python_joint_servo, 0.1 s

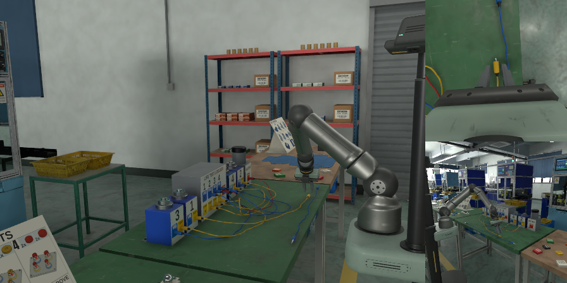R joints 8 49 -55 109 51 27 2, 367 -462 44, -1 -42 -91, -100 1 0, 24. Torso joints 519. Base. Camera 52 1442 587, 40 -91 -15, -92 -40 -3
arm.servo_j([0.136, 0.860, -0.960, 1.894, 0.890, 0.472, 0.040])
arm.gripper.move(0.024)
torso.move(0.519)
base.move(0.000, 0.000, 0.000)

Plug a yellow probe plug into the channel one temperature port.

arm.servo_j([0.150, 0.874, -0.938, 1.895, 0.914, 0.453, 0.022])
